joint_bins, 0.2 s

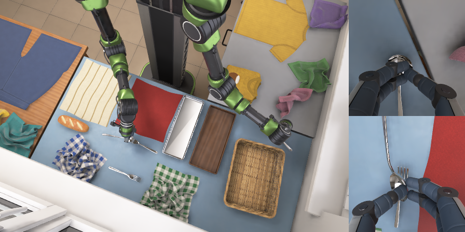R joints -37 2 103 -25 -64 -149, 496 26 67, 14 -1 -99, -98 -14 -14, 0, tips 0 -7 143, 12 7 145, -12 6 145. L joints 70 22 72 -48 -85 -100, 173 761 37, -13 7 -99, -85 51 15, 0, tips 0 4 145, 12 -5 146, -12 -5 146. Torso joints 626. Base. Camera 583 305 1268, -22 -8 -97, -36 93 1

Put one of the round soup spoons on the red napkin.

110 121 132 103 125 158 0 128 128 128 128 128 128 128 128 128 128 128 128 128 128 128 0 128 128 128 128 128 128 128 128 128 128 128 128 128
